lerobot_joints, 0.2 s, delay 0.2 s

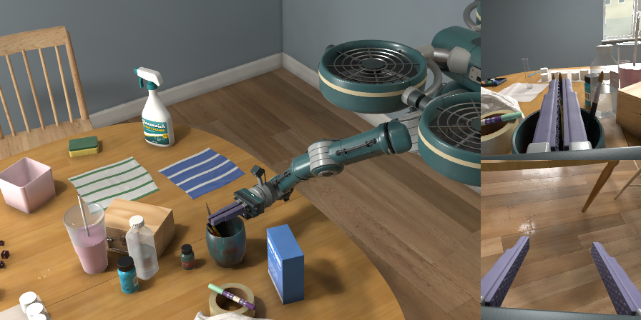R joints 6 35 -15 132 -122 78 -29, 308 -75 142, 34 63 -70, 92 -36 12, 80. L joints 59 40 -121 40 -153 95 140, 293 602 149, -16 98 8, 99 16 0, 4. Torso joints 533. Camera -913 1193 1255, 72 -40 -57, -52 -85 -5
{"right_j1.pos": 5.6, "right_j2.pos": 35.2, "right_j3.pos": -15.3, "right_j4.pos": 132.3, "right_j5.pos": -121.8, "right_j6.pos": 77.6, "right_j7.pos": -29.2, "right_grip.pos": 100, "left_j1.pos": 59.2, "left_j2.pos": 40.4, "left_j3.pos": -121.1, "left_j4.pos": 40.0, "left_j5.pos": -152.7, "left_j6.pos": 95.2, "left_j7.pos": 139.9, "left_grip.pos": 5, "t1.pos": 533.4}

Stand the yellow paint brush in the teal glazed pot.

{"right_j1.pos": 5.6, "right_j2.pos": 35.2, "right_j3.pos": -15.3, "right_j4.pos": 132.2, "right_j5.pos": -121.7, "right_j6.pos": 77.6, "right_j7.pos": -29.2, "right_grip.pos": 100, "left_j1.pos": 59.0, "left_j2.pos": 40.0, "left_j3.pos": -121.1, "left_j4.pos": 39.3, "left_j5.pos": -152.6, "left_j6.pos": 94.9, "left_j7.pos": 139.7, "left_grip.pos": 20, "t1.pos": 533.3}
